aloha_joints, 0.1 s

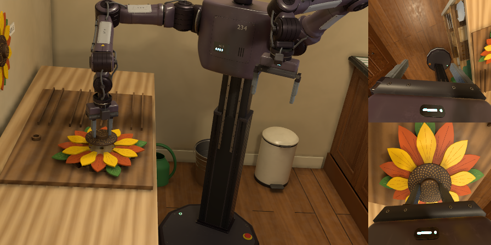R joints 88 64 -108 94 -70 -3 72, 463 -363 109, 0 0 -100, -74 67 0, 48. L joints -26 143 43 106 -77 44 144, 454 235 422, 0 0 -100, 0 -100 0, 110. Torso joints 861. Base. Camera 1788 412 980, -84 -29 -46, -37 92 10
[-0.462, 2.503, 0.749, 1.851, -1.340, 0.775, 2.509, 1.00, 1.541, 1.111, -1.886, 1.646, -1.229, -0.045, 1.261, 0.43, 0.861, 0.000, 0.000, 0.000]

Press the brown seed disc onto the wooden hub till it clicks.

[-0.461, 2.503, 0.750, 1.852, -1.340, 0.774, 2.510, 1.00, 1.511, 1.098, -1.890, 1.636, -1.198, -0.055, 1.264, 0.32, 0.861, 0.000, 0.000, 0.000]
